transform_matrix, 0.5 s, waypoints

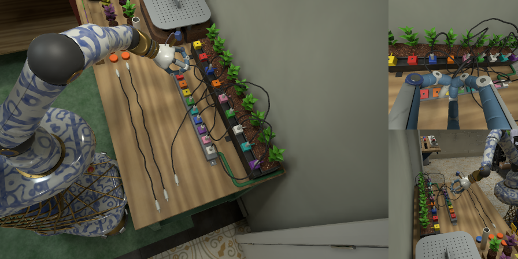R 633 133 192, 77 -23 -59, -44 -87 -24, 0, tips 0 -12 132, 2 2 132, -8 5 131. Base. Camera 379 -404 929, 23 36 -90, 93 -35 9
matrix: 0.459 -0.438 0.773 0.633 -0.441 -0.867 -0.230 0.133 0.771 -0.235 -0.592 0.192; gripper: 0.000; thumb: 0.000 -0.012 0.132; index: 0.002 0.002 0.132; middle: -0.008 0.005 0.131
base: 0.000 0.000 0.000

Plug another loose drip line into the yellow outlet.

matrix: 0.382 -0.264 0.886 0.658 -0.101 -0.965 -0.244 0.108 0.919 0.004 -0.395 0.110; gripper: 0.018; thumb: 0.000 0.008 0.116; index: -0.024 -0.014 0.102; middle: 0.014 -0.008 0.107
